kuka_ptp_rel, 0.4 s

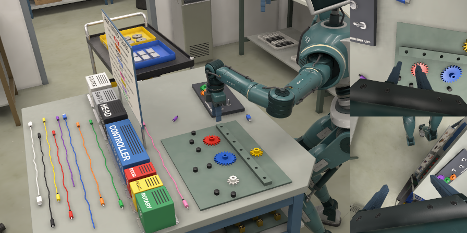R joints 157 42 -120 98 -42 104 -131, 355 -218 351, 0 0 -100, 0 100 0, 110. L joints 90 76 -82 106 92 -97 66, 411 395 88, 0 -1 -100, -59 81 -1, 36. Torso joints 332. Base. Camera -63 1774 986, 37 -77 -52, -92 -38 -8

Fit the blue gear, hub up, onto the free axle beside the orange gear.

L: PTP_REL {A1 -1.85, A2 12.54, A3 1.64, A4 -2.39, A5 -0.30, A6 0.07, A7 -13.51}
